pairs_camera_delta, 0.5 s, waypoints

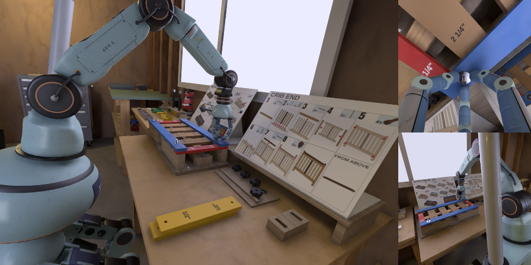R 91 19 808, -8 96 28, 76 -12 63, 20, tips 0 -18 146, 16 9 147, -16 9 146. Base. Camera 340, 8 -96 -28

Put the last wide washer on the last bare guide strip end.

position x=+17 y=-13 z=-58 rotation rx=-0.3 ry=+4.0 rz=+1.1 grip=+35 thumb thumb_x=+0 thumb_y=-17 thumb_z=+0 index index_x=+15 index_y=+9 index_z=+0 middle middle_x=-15 middle_y=+9 middle_z=+0 | base forward=+0 left=+0 turn_left=+0.0
